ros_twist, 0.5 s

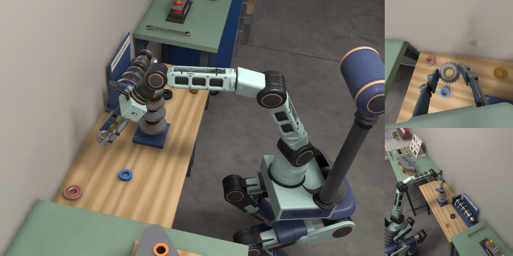R 721 8 162, 58 6 -81, 11 -99 0, 59. Base. Camera 639 1014 1136, -15 -72 -68, -99 12 9

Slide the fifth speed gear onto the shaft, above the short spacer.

twist: {linear: {x: -0.092, y: -0.071, z: 0.207}, angular: {x: 0.00, y: 0.00, z: -0.30}}
gripper: {position: 0.051}
cmd_vel: {linear: {x: 0.000, y: 0.000}, angular: {z: 0.000}}
